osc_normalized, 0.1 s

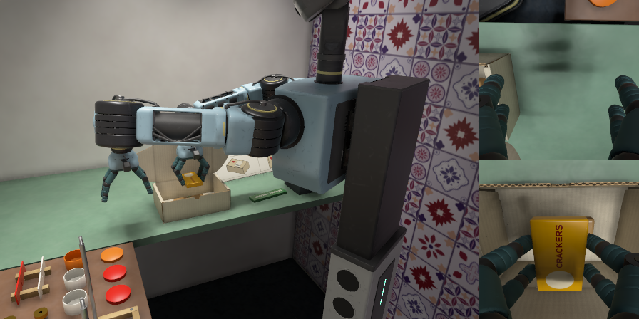R 481 89 110, -1 -1 -100, 41 91 -2, 49, tips 19 -32 130, 19 33 131, -19 33 131, -19 -32 131. L 522 306 125, 1 0 -100, 40 92 0, 112, tips 19 66 131, 19 -66 132, -19 -66 131, -19 67 131. Base. Camera -352 768 607, 62 -69 -37, -74 -67 1

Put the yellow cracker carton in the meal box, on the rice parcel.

[-0.001, -0.002, 0.001, 0.000, 0.000, 0.000, 0.37, 0.000, 0.000, 0.000, 0.000, 0.000, 0.000, 0.000, 0.000, 0.000, 0.000, 0.000, 0.000, 0.000, 0.000, 0.000, 0.000, 0.000, 0.000, -0.99, 0.000, 0.000, 0.000, 0.000, 0.000, 0.000, 0.000, 0.000, 0.000, 0.000, 0.000, 0.000, 0.000, 0.000, 0.000]
